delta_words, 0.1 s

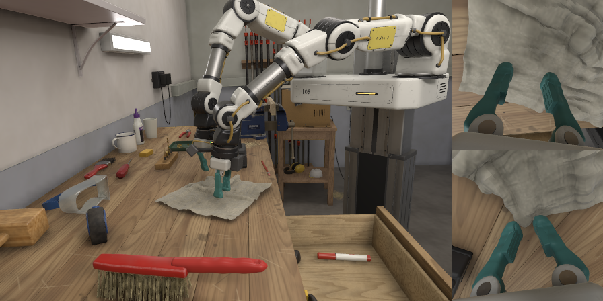R -69 302 975, 0 100 0, -75 0 -66, 14. L -25 311 791, -11 99 5, 40 0 91, 32. Camera 1238, -1 25 97, 100 5 0

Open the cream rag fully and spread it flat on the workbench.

R down 4 away 1 cw 7 open 13 L down 2
